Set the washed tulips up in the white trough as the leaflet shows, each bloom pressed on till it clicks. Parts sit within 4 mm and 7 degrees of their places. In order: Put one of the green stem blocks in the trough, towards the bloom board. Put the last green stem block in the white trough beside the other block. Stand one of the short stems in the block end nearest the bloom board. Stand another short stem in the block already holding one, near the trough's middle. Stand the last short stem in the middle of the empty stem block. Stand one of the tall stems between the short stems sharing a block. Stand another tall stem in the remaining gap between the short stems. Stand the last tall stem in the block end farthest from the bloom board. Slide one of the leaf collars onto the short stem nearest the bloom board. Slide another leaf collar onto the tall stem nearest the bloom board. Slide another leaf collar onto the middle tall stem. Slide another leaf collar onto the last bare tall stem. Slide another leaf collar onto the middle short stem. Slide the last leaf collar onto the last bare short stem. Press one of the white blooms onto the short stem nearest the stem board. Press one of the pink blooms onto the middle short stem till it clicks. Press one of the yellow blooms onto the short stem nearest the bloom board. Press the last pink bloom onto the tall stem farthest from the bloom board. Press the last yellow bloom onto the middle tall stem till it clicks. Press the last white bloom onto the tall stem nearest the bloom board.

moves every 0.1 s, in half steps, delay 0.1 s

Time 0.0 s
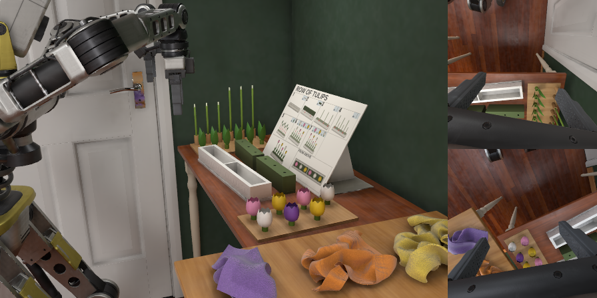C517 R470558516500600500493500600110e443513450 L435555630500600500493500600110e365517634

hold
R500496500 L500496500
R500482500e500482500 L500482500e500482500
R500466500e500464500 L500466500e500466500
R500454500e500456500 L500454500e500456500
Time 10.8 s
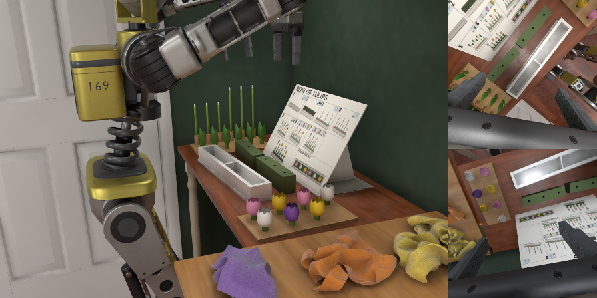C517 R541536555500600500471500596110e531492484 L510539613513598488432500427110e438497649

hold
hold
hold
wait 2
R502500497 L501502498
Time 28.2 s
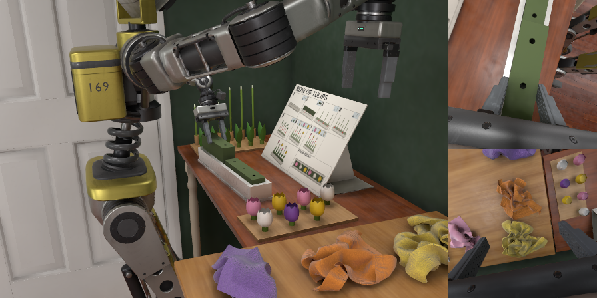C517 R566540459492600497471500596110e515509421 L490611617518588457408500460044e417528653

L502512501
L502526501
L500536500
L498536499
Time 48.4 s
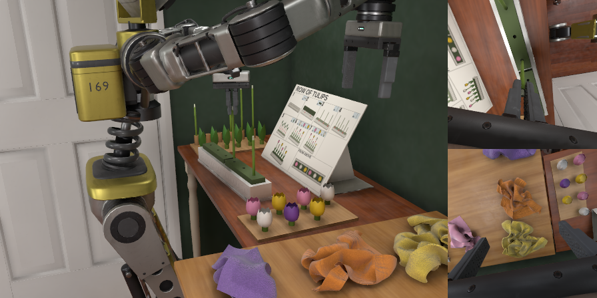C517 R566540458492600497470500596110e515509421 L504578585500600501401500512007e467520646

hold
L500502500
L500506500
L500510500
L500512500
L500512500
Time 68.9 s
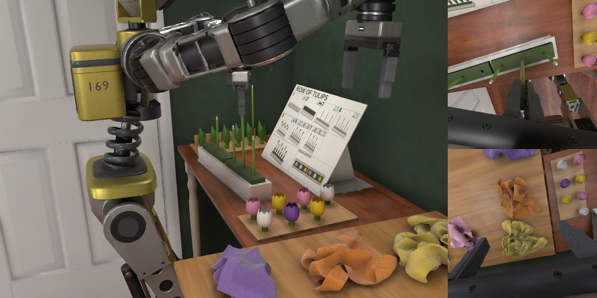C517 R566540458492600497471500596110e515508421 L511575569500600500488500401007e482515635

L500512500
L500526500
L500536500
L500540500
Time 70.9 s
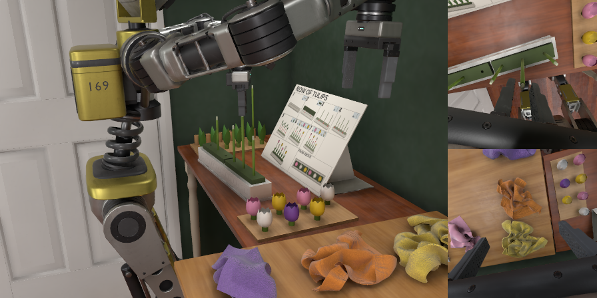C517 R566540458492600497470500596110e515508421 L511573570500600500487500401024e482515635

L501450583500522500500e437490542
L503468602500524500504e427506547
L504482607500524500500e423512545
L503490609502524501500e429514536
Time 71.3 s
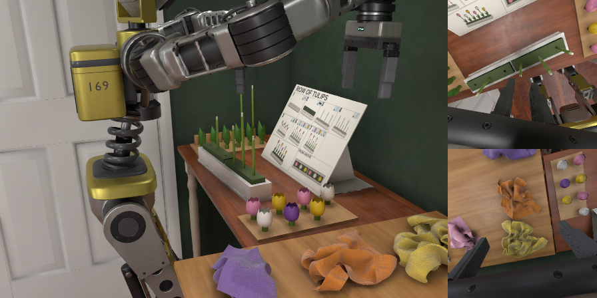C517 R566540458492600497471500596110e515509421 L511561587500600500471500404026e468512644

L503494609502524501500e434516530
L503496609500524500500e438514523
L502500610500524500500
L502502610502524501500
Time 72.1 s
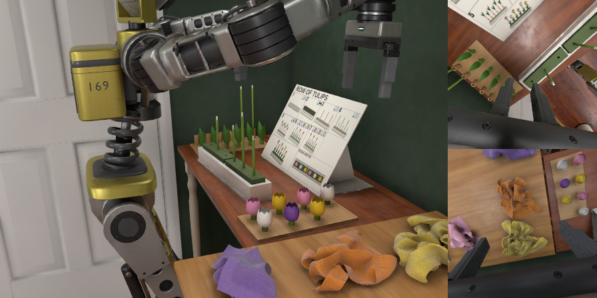C517 R566540458492600497471500596110e515508421 L513560635500600499439499421028e444518654

L504512607502524501500
L504514607500524500500
L505516610501524498500
L506516608501524498500e519496496
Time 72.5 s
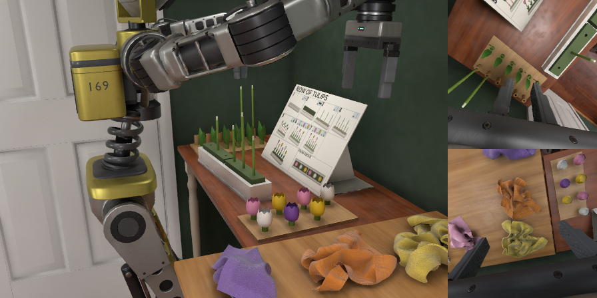C517 R566540458492600497471500596110e515508421 L513562660499600499425499433028e443520654

L505520605501524498500
L505524603503524499500
L505530595503524499500
L506532587503522499500
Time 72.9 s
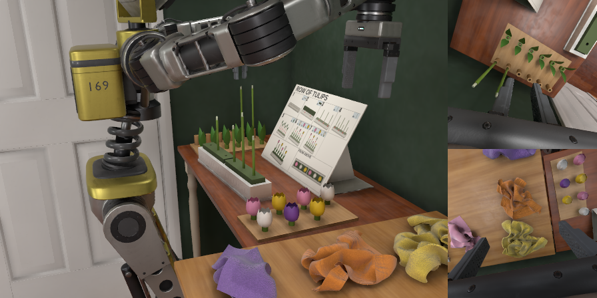C517 R566540458492600497470500596110e515508420 L513566683500600499415499448028e449520653

L506532565501516498500
L506530541501512498500
L505520521503508499500
L503508507
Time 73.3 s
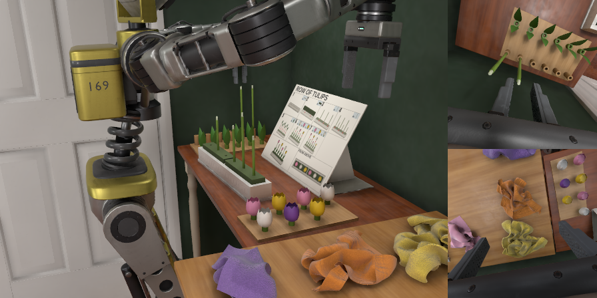C517 R566540458492600497470500596110e515508420 L514574698500600499409500459028e461522649

L502502501
hold
hold
hold
L500516500
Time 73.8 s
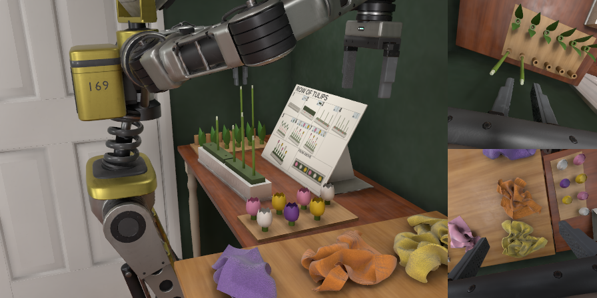C517 R566540458492600497471500596110e515508421 L514575699500600500408500460028e463522648

L502532501
L502548501
L501554498
L501548498
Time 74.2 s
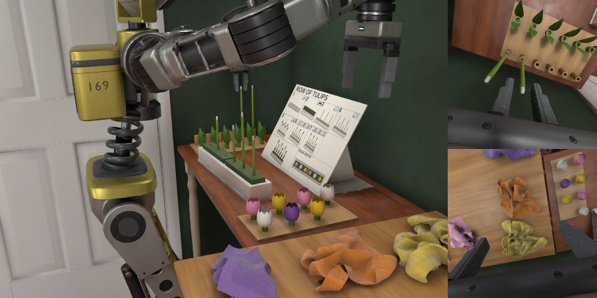C517 R566540458492600497470500596110e515508421 L514583699500600500408500460028e463525648

L500534500
L500518500
L500506500
hold
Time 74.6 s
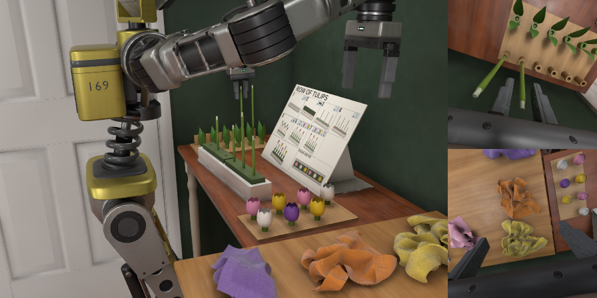C517 R566540458492600497470500596110e515508421 L514589699500600500408500460028e463529648

hold
L500500500500500500472
hold
hold
hold
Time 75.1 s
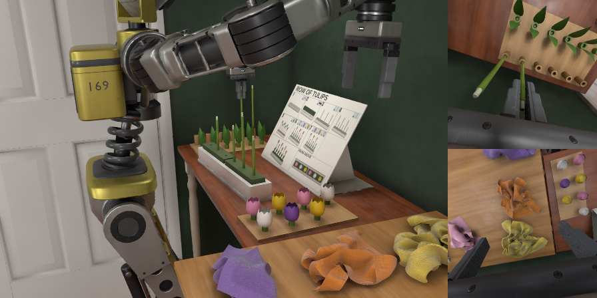C517 R566540458492600497470500596110e515508421 L514589699500600500408500460007e463529648

hold
hold
L500480500
L500458500
L500436500500498500500
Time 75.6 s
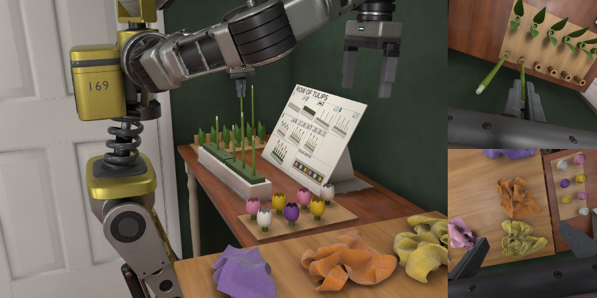C517 R566540459492600497470500596110e515508421 L514586699500600500408500460007e463528648

L501420496500494500500
L496414478500484500500
L490418454499476502500
L486436432499474502500
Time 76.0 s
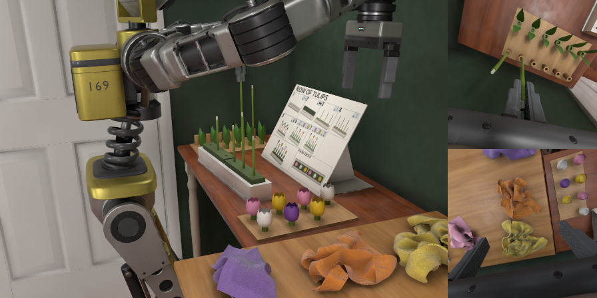C517 R566540458492600497471500596110e515508421 L514569695500600500412500453007e459521650

L484456414500472500500
L483472404498472499500
L482480398497472501500
L482488396497470501500e458498505
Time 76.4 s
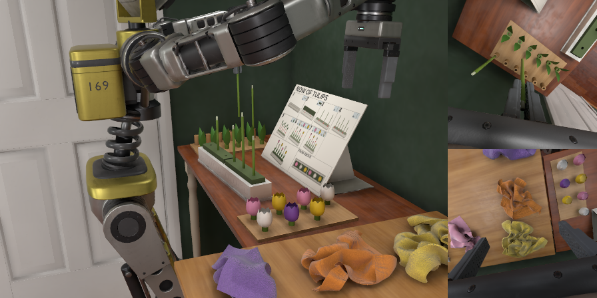C517 R566540458492600497471500596110e515508421 L510559677501600501424501435007e444519654

L483494394497470501500e462498503
L481498393497472501500
L483502394497472501500
L482506396497470501500
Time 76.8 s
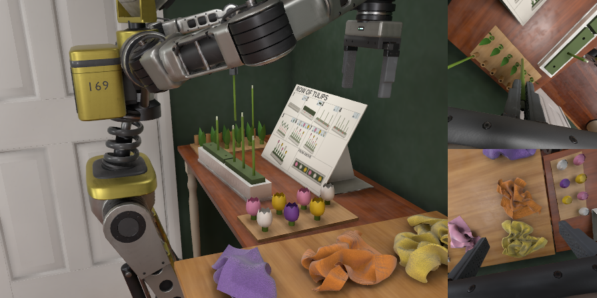C517 R566540458492600497470500596110e515508421 L506558653501600501440501420007e436519654

L483508394497470501500
L483512394499472502500
L483516394499472502500
L482520396497472501500
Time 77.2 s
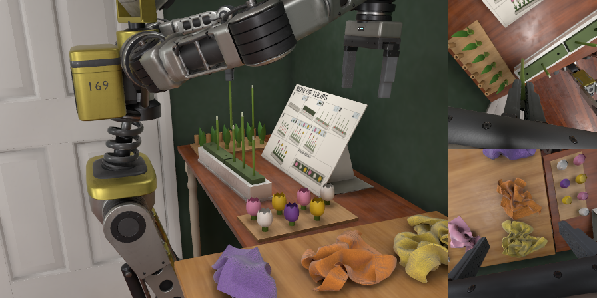C517 R566540458492600497470500596110e515508421 L502560631500600501459501409007e435519654

L482524396497472501500e526490498
L483528401497472501500
L486532411498474499500
L489536434497480501500
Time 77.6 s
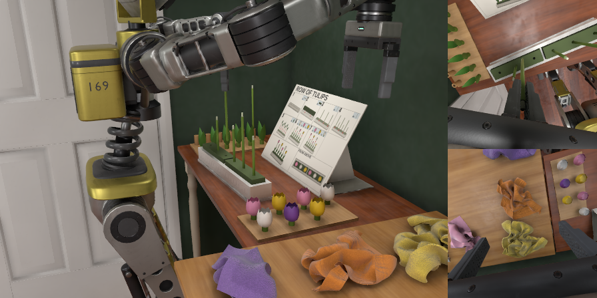C517 R566540458492600497471500596110e515509421 L498565609500600500479501402007e441518654

L494530462499486502500
L497518483500492500500
L499506494
hold
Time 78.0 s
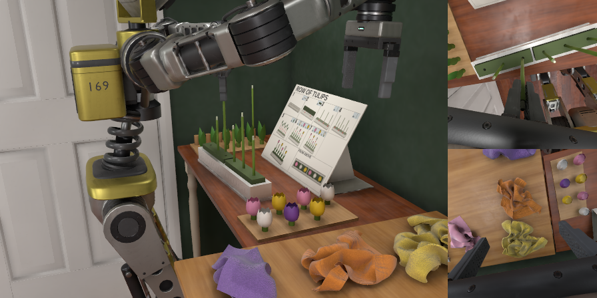C517 R566540458492600497470500596110e515508421 L497571601500600500488500401007e447518653

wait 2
L500502500
L501506498
L501510498
L500512500
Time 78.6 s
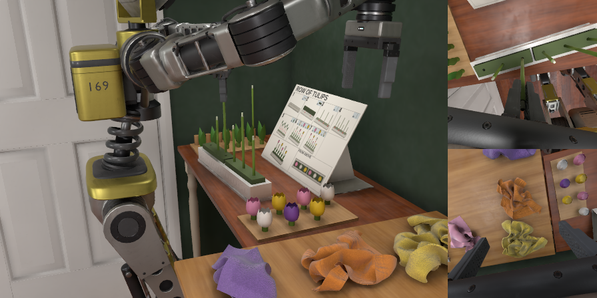C517 R566540458492600497470500596110e515508421 L497572601500600500488500401007e447519653

L500512500
L502510501
L503510499
L501512498
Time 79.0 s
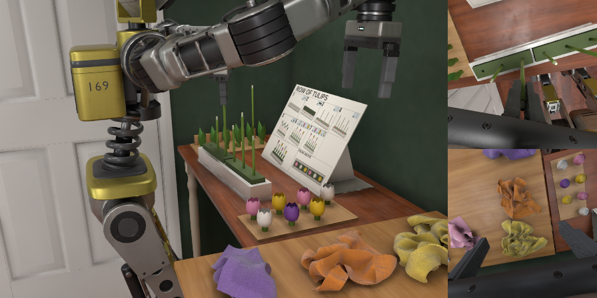C517 R566540458492600497470500596110e515508421 L497574601500600500488500401007e447520653

L500510500
hold
hold
hold
L500512500
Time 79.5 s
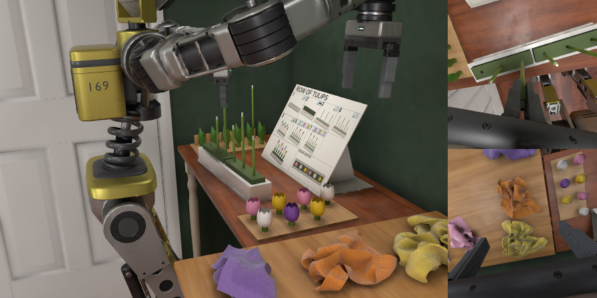C517 R566540458492600497470500596110e515508421 L497576601500600500488500401007e447520653

L500526500
L500536500
L500538500
L500534500
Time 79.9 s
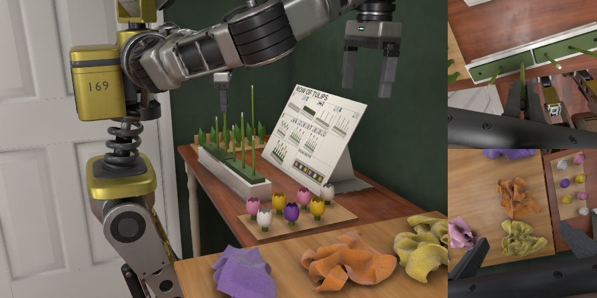C517 R566540458492600497470500596110e515509421 L497581601500600500488500401007e448522653

L500528500
L500516500
L500504500500500500517
hold
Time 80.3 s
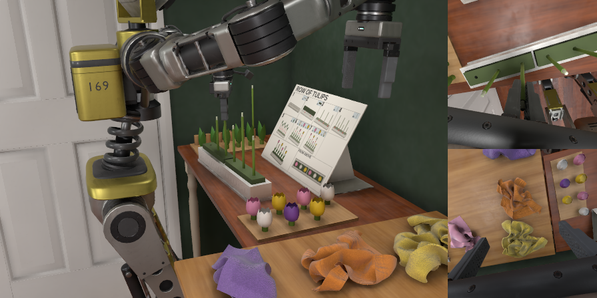C517 R566540458492600497470500596110e515508421 L497587601500600500488500401007e448524653

hold
hold
hold
hold
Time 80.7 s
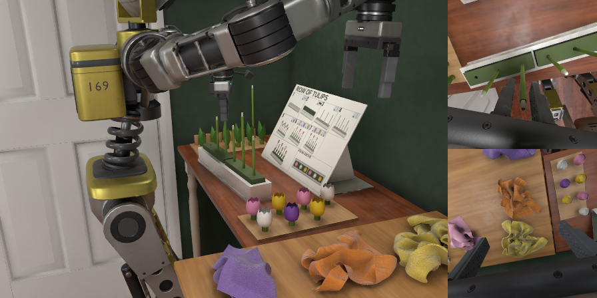C517 R566540458492600497470500596110e515509421 L497587601500600500488500401024e448524653

hold
hold
hold
hold
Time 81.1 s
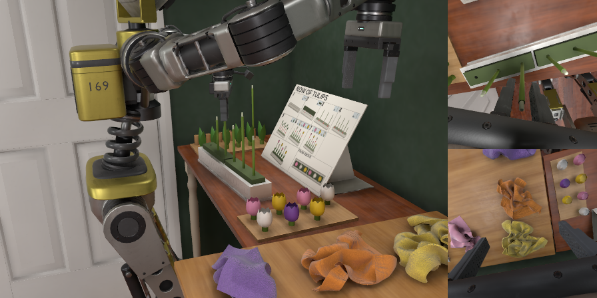C517 R566540458492600497470500596110e515508421 L497587601500600500488500401024e448524653

hold
L500482500
L500458500
L500436500e494474501
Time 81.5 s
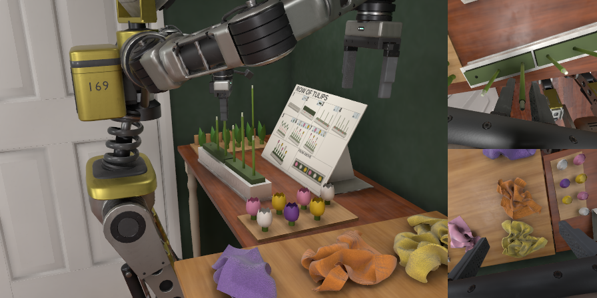C517 R566540459492600497470500596110e515509421 L497585601500600500488500401024e448524653

L502424504500498500500e496468499
L507432524499494497500e479476503
L515452549500490493500
L523474576501488491500
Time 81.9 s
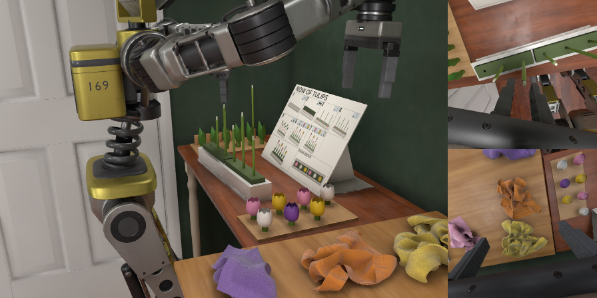C517 R566540458492600497470500596110e515508420 L498570603501600500490500400024e445518653

L531490596501486491504
L533498605501486491500
L533502605502486489500
L531506604502486489500
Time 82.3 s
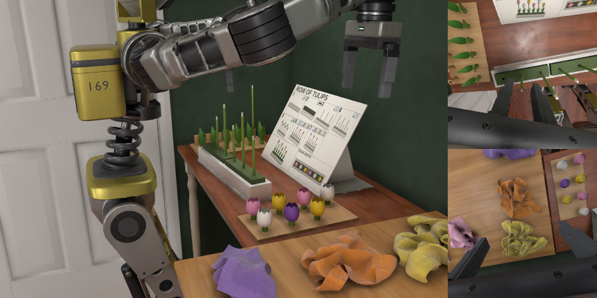C517 R566540458492600497470500596110e515508420 L504567623508600501500501400028e435520655

L531508604502484489500
L533508605502484489500
L533506605504486491500
L533508605504486491500
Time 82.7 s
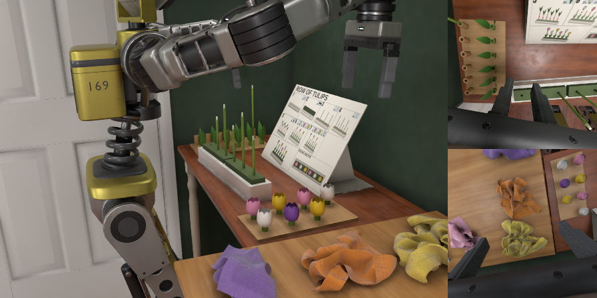C517 R566540458492600497471500596110e514508420 L511568646516599503512501401028e432522655

L534508603502486489500
L534510603502484489500e518496498
L534510603502484489500
L535510604503486488500
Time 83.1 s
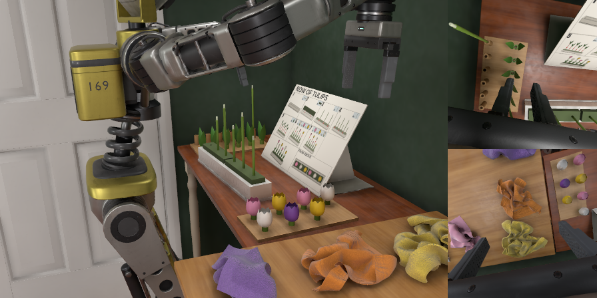C517 R566540458492600497470500596110e514508420 L518570669522597506523501403028e435522655

L534512603503486488500
L533512600502486489500
L532512592504486491500
L525512570503490492500
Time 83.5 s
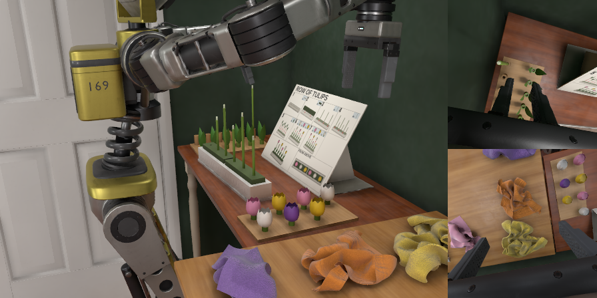C517 R566540458492600497470500596110e514508420 L525572692528595510534500406028e445523654

L517510546502492494500
L510506521502496497500
L504502505
hold
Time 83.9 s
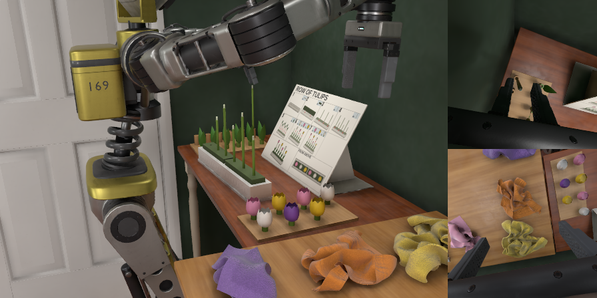C517 R566540458492600497470500596110e515508420 L528574703532594513539499408028e454524652

hold
hold
L502516501
L502534501
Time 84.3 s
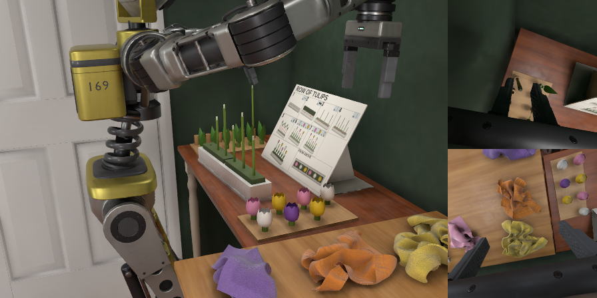C517 R566540458492600497471500596110e515508421 L528574703532594513539500408028e454524652

L500548500
L500554500
L500548500
L501536498
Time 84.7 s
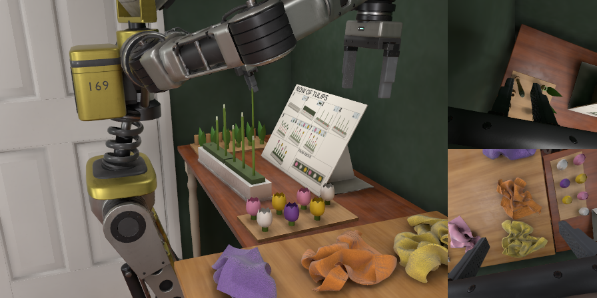C517 R566540458492600497470500596110e515508421 L528584703531594513539500408028e455528651

L501518498
hold
hold
L500500500500500500472
hold
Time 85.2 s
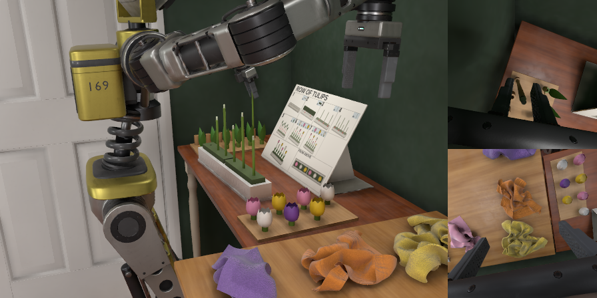C517 R566540458492600497470500596110e515508421 L528589703532594513539500408028e455530651

hold
hold
hold
hold
L500482500
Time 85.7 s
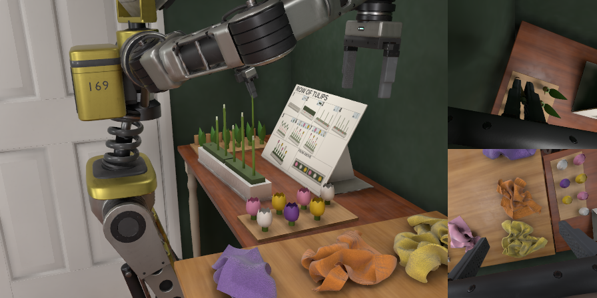C517 R566540458492600497470500596110e515508421 L528589703532594513539500408007e455530651

L500460500
L500440500
L498424499500504500500
L491414484500516500500
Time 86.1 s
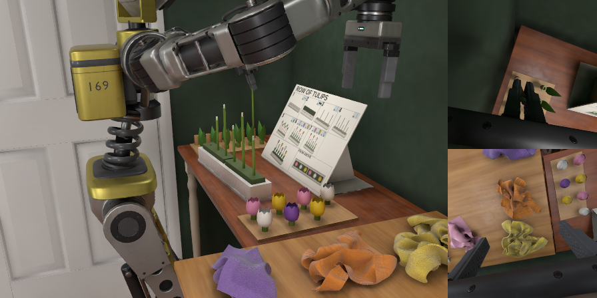C517 R566540458492600497471500596110e515508421 L528579703532594513539500408007e454527652

L481414468500528500500
L468430447499532502500
L458452427499532502500
L450470417498532499500
